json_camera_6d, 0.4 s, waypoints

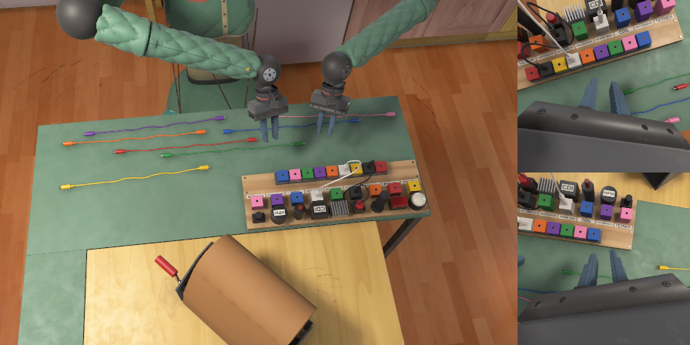R 35 -110 1496, 8 86 50, -89 29 -36, 23. L 207 -131 1538, -9 84 53, -92 -27 27, 23. Base. Camera 1451, 2 -44 -90
{"right": {"position": [0.035, -0.110, 1.496], "rotation": [0.457, 0.418, -0.785, -0.886, 0.292, -0.360], "gripper": 0.023}, "left": {"position": [0.207, -0.131, 1.538], "rotation": [-0.371, 0.463, -0.805, -0.924, -0.269, 0.271], "gripper": 0.023}, "base": [0.000, 0.000, 0.000]}

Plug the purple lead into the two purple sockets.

{"right": {"position": [-0.116, -0.123, 1.527], "rotation": [0.730, 0.506, -0.460, -0.679, 0.455, -0.576], "gripper": 0.023}, "left": {"position": [0.118, -0.154, 1.566], "rotation": [-0.622, 0.589, -0.516, -0.781, -0.422, 0.460], "gripper": 0.023}, "base": [0.000, 0.000, 0.000]}
